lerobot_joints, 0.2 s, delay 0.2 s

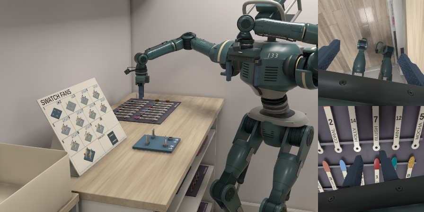R joints 50 109 -69 88 103 -73 32, 253 -647 876, 0 0 -100, -79 -61 0, 31. L joints 124 29 -100 87 -61 98 -123, 459 122 1107, 0 0 -100, 0 -100 0, 110. Torso joints 335. Base. Camera 1706 894 1399, -69 -67 -26, -70 72 0
{"right_j1.pos": 49.5, "right_j2.pos": 109.1, "right_j3.pos": -69.4, "right_j4.pos": 88.4, "right_j5.pos": 103.1, "right_j6.pos": -72.6, "right_j7.pos": 32.3, "right_grip.pos": 29, "left_j1.pos": 123.9, "left_j2.pos": 29.1, "left_j3.pos": -100.5, "left_j4.pos": 87.3, "left_j5.pos": -61.0, "left_j6.pos": 97.9, "left_j7.pos": -122.5, "left_grip.pos": 100, "t1.pos": 335.4, "forward.pos": 0.0, "left.pos": 0.0, "turn_left.pos": 0.0}

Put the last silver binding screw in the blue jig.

{"right_j1.pos": 50.4, "right_j2.pos": 108.8, "right_j3.pos": -76.4, "right_j4.pos": 69.7, "right_j5.pos": 109.8, "right_j6.pos": -72.0, "right_j7.pos": 12.8, "right_grip.pos": 29, "left_j1.pos": 123.8, "left_j2.pos": 29.0, "left_j3.pos": -100.5, "left_j4.pos": 87.3, "left_j5.pos": -61.0, "left_j6.pos": 97.9, "left_j7.pos": -122.5, "left_grip.pos": 100, "t1.pos": 335.4, "forward.pos": 0.0, "left.pos": 0.2, "turn_left.pos": 0.0}
